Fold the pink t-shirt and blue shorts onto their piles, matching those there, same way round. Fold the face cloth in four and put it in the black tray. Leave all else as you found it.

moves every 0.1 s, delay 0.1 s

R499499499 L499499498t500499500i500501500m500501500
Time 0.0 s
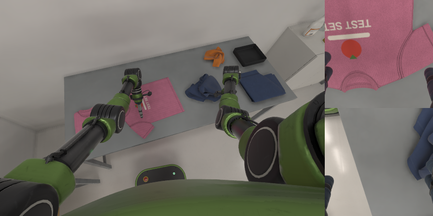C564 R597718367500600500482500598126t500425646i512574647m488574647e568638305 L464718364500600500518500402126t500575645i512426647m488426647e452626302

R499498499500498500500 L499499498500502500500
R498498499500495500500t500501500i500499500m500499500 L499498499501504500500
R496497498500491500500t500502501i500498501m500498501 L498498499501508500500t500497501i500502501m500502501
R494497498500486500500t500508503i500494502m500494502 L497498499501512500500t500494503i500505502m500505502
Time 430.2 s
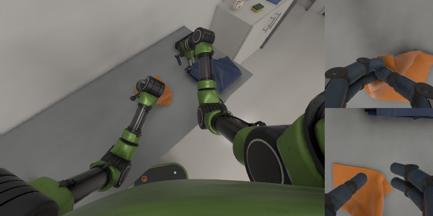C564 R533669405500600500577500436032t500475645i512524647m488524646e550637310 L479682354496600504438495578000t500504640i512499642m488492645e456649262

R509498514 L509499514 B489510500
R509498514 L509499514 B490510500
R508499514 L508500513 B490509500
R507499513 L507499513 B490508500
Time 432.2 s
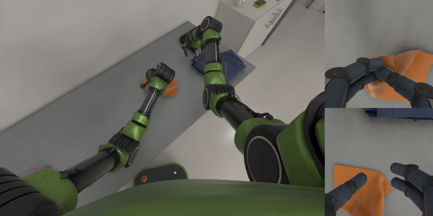C564 R543669421500600500577500436032t500475645i512524647m488524646e554625324 L489682370496600504438494578000t500504640i512499642m488492645e464642278

hold
hold
hold
R498502496500501500500 L499498500
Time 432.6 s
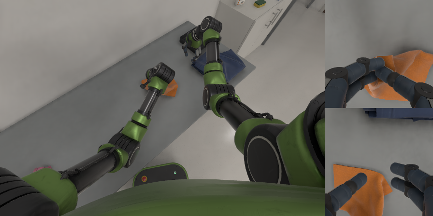C564 R543669421500600500577500436032t500475645i512524647m488524646e554625324 L489682370496600504438494578000t500504640i512499642m488492645e464642278

R497504492500502500500i500499499 L499497500501501499500
R494509486500503500500i500499500 L499495501
R492512483500504501500 L498494501502501499500
R491515479500505501500 L498493502502502498500
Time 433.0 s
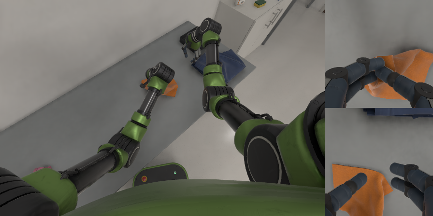C564 R542671419500600500576500435032t500475645i512524646m488524646e553627321 L489681371497600505438494578000t500504640i512499642m488492645e464642277

R490517477499506501500 L498493503502502498500
R490518476499506501500 L498492504502502498500
R489519476499506501500 L499491504502502498500
R490519476499506501500t500503499i500497499m500498499 L499491504502502498500
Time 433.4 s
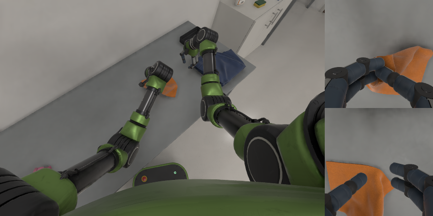C564 R539677412499600500571500430032t500475645i512523647m488524646e552634314 L488679372499600507440494580000t500504640i512499642m488492645e463642278

R490519476499506501500t500499500i500500499m500501500 L499492504502502498500
R490518476499506500500t500502500i500498499m500498500 L498492504503502498500
R489519475499506500500t500499501i500501501m500500501 L498492503503502498500
R489519476500506501500 L498492503503502498500
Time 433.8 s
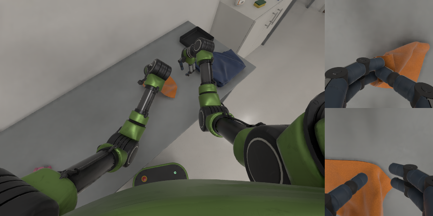C564 R536684405498600499566500425030t500475645i512522646m488524646e551640306 L488676374502600509441493581000t500504640i512499642m488492645e463642278

R489519475500506501500 L498492503502502498500
R489519476499506501500 L498492504502502498500
R490518476499506501500t500501500 L498492504502502498500
R491517478499506501500 L498492504502502498500
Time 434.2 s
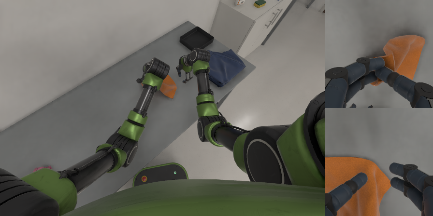C564 R532690397497600498561501420031t500475646i512523647m488524647e550644297 L488674376504599512443492582000t500504640i512499642m488492645e462642278

R491516479499505501500 L499493503502502498500
R492513483500504500500 L499494502502502499500
R494509487500503500500 L499495501502502499500
R497505492
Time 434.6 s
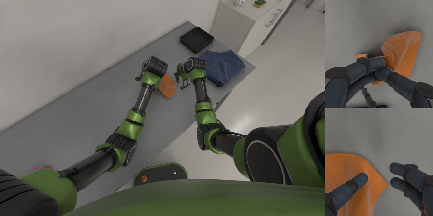C564 R529696390496600497555500417030t500476645i512523647m488524647e549647290 L488671377506599514445492583000t500504640i512499642m488492645e461642278

hold
hold
hold
hold
hold
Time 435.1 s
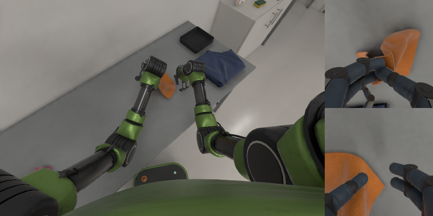C564 R528698388495600497554500416030t500476645i512523647m488524647e549648288 L488671378507599515446491584000t500504640i512499642m488492645e461642278

R499499498
L499499498
R498499499
hold
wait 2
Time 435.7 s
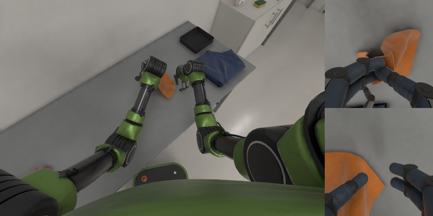C564 R528698388496600497554500416030t500476645i512523647m488524647e549648288 L488671378507599515446491584000t500504640i512499642m488492645e461643278

hold
R495499497
R490500496m500499500
R483501494499501501500
R478502493 L499500499500500499500
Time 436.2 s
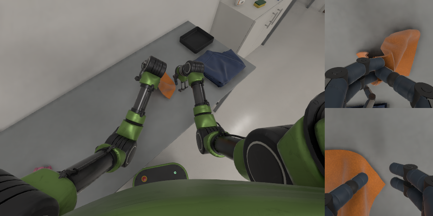C564 R525698387495600497554500416030t500476645i512523647m488523647e548648288 L488671378507599515446491584000t500504640i512499642m488492645e461643278

R475504493
R473506493500501501500t500501500i500498500m500499500 L499500499501500499500
R475508493i500499500 L499500498501500499500
R478510494500502500500 L499500498501501499500
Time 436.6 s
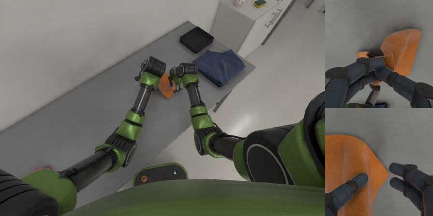C564 R518700385494600496553500415029t500476645i512522647m488522647e547648287 L488671378508598515446491584000t500504640i512499642m488492645e461643278

R482512496 L499501498501501498500
R485513498500502500500 L498502498
R488515499 L498504498501501498500
R491517500500501500500 L497508497501501498500
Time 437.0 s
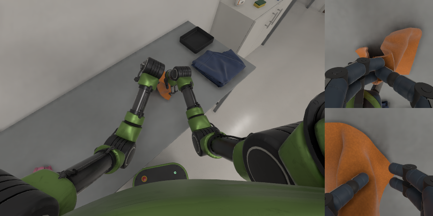C564 R512704385494600496551500414028t500477645i512522647m488522647e545648287 L487672377510598516447492584000t500504640i512499642m488492645e460643277

R494519500501501499500 L497512496501501498500
R495520500 L496514496502501498500
R497518500501501499500 L496513496
R498514499 L497511496501501498500
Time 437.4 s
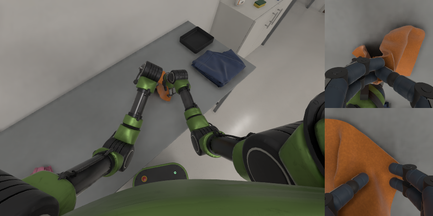C564 R510712385495600497550500413028t500477645i512522647m488522647e544648288 L486677376512598517448491585000t500504640i512499642m488492645e458645273

R499508499 L498506497
L499503498
hold
hold
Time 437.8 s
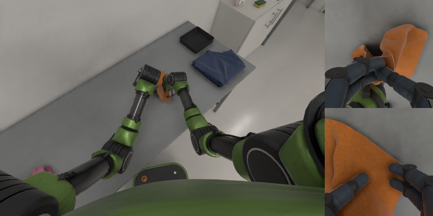C564 R509714385495600497550500413028t500477645i512522647m488522647e543648288 L486678376514597518448492585000t500504640i512499642m488492645e457646272

hold
R499499497i500499500
R499499495
R499499493t500501500i500498500m500499500
R499499493i500499500
R499499493
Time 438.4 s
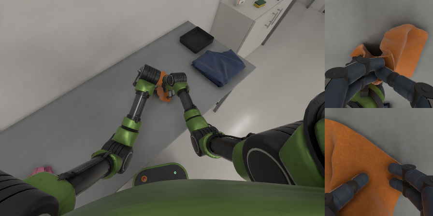C564 R509714383495600497550500413026t500477645i512521647m488521647e544648287 L486678376514597518448492585000t500504640i512499642m488492645e457646272

R499499494501501500500i500501500
hold
R500499497
hold
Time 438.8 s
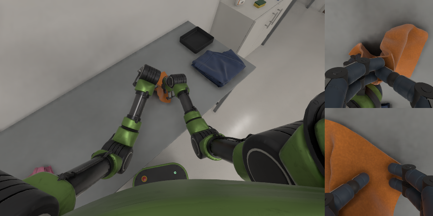C564 R509714382495600498549500413026t500478645i512521647m488521647e544649285 L486678376514597518448492585000t500504640i512499642m488492645e457646273

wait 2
Rt500499500m500501500
R500500499
R499502499
R499503499
R499503499
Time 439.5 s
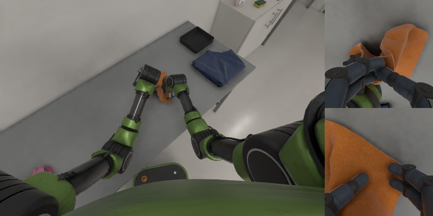C564 R509714382495600498549500413028t500477645i512521647m488522647e544649285 L486678376514597518448492585000t500504640i512499642m488492645e457646273

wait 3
R500502499i500501500
hold
hold
R500502498t500506498i500495499m500495499
Rt500512496i500490497m500490497
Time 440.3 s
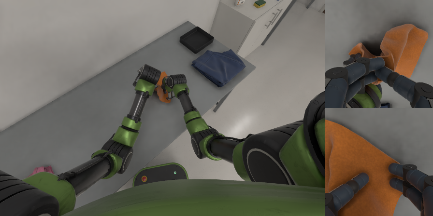C564 R509715382495600498549500413028t500477645i512522646m488522647e544649286 L486678376514597518448492585000t500504640i512499642m488492645e457646273

Rt500517494i500487496m500487496
Rt500515494i500487496m500487496
R500501499t500510496i500490497
R500501499t500502500i500496500m500497500
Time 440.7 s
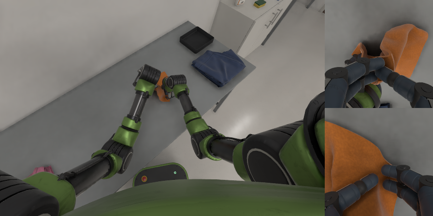C564 R509715382495600498549500413000t500493640i512510643m488510643e544649285 L486678376514597518448492585000t500504640i512499642m488492645e457646273

R500501499t500498503i500500502m500501502
R500501499t500496503i500503502m500502502
Rt500495503i500503502m500503502
R500502499t500496503i500504503m500503502
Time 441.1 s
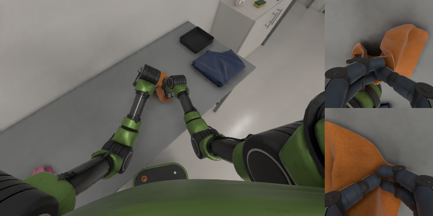C564 R509716382495600498549501413000t500492642i512507643m488508644e544649285 L486678376514597518448492585000t500504640i512499642m488492645e457646273

Rt500496503m500504502
Rt500497502i500504503
R500503498t500496501i500505502m500504501
R500503498t500494501i500507502m500505501
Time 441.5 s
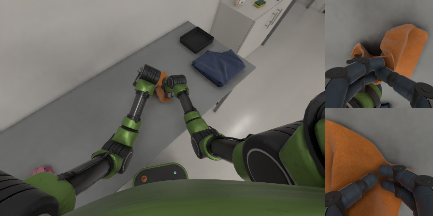C564 R509715382495600498549501413001t500490644i512508644m488509645e544649286 L486678376514597518448492585000t500504640i512499642m488492645e457646273

Rt500494502i500508502m500506502
R500502498t500494502i500508503m500506502
Rt500494502i500508503m500506502
Rt500497501i500505502m500503501
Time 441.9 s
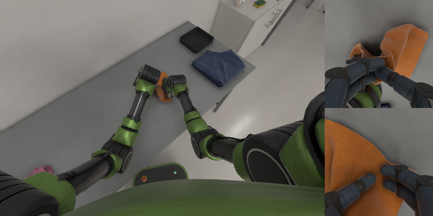C564 R509715383495600498549501413008t500487644i512511645m488513645e544649286 L486678376514597518448492585000t500504640i512499642m488492645e457646273

Rt500502500i500501501m500499500
R500502498t500507498i500497500m500495499
Rt500511496i500494498m500492497
Rt500511495i500492498m500491497
Rt500510496i500492498m500491497
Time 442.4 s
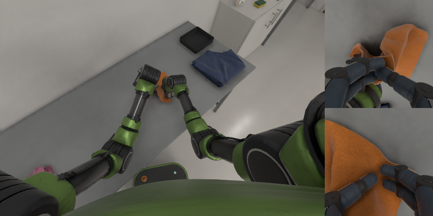C564 R509715382495600498549500413000t500493642i512508644m488509644e544649285 L486678376514597518448492585000t500504640i512499642m488492645e457646273

R500501499t500509496i500492497m500492497
Rt500509496i500492497m500491497
R500502499m500493497
Rt500506497i500494498m500495498
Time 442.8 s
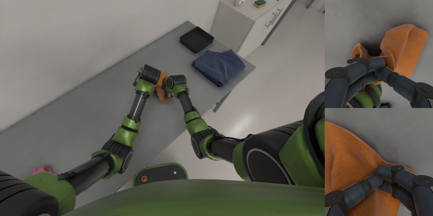C564 R509716382495600498549500413000t500497641i512505643m488504643e544649285 L486678376514597518448492585000t500504640i512499642m488492645e457646273

Rt500505498i500495499m500496499
Rt500504499i500496499m500497499
Rt500506497i500494498m500495498
Rt500515491i500487494m500488494
Rt500517490i500485493m500486493
hold
